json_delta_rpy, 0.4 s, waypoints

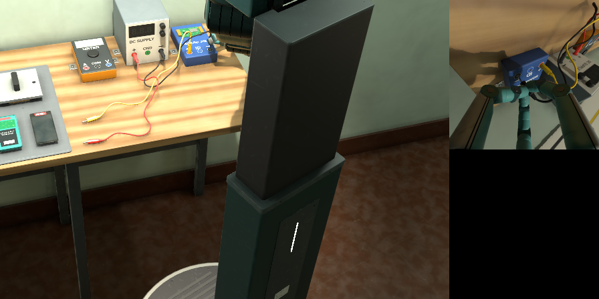R 513 -342 70, 61 36 -71, 55 45 70, 0, tips 0 -1 143, 10 6 149, -9 5 149. Base. Camera -767 811 1311, 51 -50 -70, -64 -76 8

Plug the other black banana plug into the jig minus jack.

{"arm": {"position": {"x": 0.1, "y": 0.3, "z": -8.8}, "rotation": {"roll": -0.1, "pitch": 0.0, "yaw": -0.1}, "grip": 0.09, "thumb": {"thumb_x": 0.0, "thumb_y": 8.1, "thumb_z": -6.4}, "index": {"index_x": -26.2, "index_y": -15.6, "index_z": -21.7}, "middle": {"middle_x": 26.5, "middle_y": -15.0, "middle_z": -21.4}}, "base": {"forward": 0.6, "left": 0.0, "turn_left": 0.0}}
